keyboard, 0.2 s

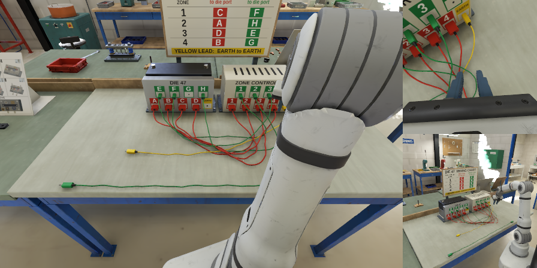R 318 402 579, 19 92 36, 89 0 -46, 25. Base. Camera 550, 0 68 74, 100 0 0

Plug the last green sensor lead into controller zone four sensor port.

> d2 f8 s31 e8 j1
